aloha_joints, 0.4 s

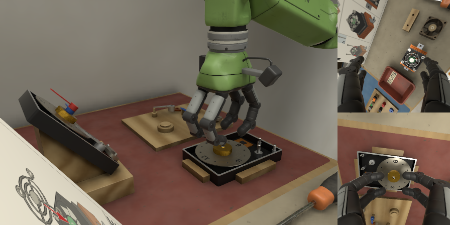R joints 30 0 69 44 120 148 103, 485 -429 51, 0 0 -100, 97 -23 0, 35, tips 19 -26 131, 18 25 131, -18 25 130, -18 -25 131. L joints -26 42 -6 101 123 144 152, 611 -56 148, 39 -19 -90, -92 -10 -38, 126, tips 18 74 147, 18 -74 147, -18 -74 147, -18 74 147. Torso joints 689. Camera 887 -235 273, -74 -57 -37, -60 80 -3
[-0.447, 0.731, -0.096, 1.757, 2.142, 2.516, 2.652, 1.00, 0.018, 0.074, 0.147, 0.018, -0.074, 0.147, -0.018, -0.074, 0.147, -0.018, 0.074, 0.147, 0.520, -0.007, 1.207, 0.766, 2.094, 2.580, 1.802, 0.27, 0.019, -0.026, 0.131, 0.018, 0.025, 0.131, -0.018, 0.025, 0.130, -0.018, -0.025, 0.131, 0.689]

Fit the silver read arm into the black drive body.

[-0.447, 0.731, -0.096, 1.758, 2.141, 2.518, 2.651, 1.00, 0.018, 0.074, 0.147, 0.018, -0.074, 0.147, -0.018, -0.074, 0.147, -0.018, 0.074, 0.147, 0.547, -0.067, 1.345, 0.688, 2.132, 2.507, 1.250, 0.27, 0.019, -0.025, 0.131, 0.018, 0.025, 0.130, -0.018, 0.025, 0.130, -0.018, -0.025, 0.130, 0.689]
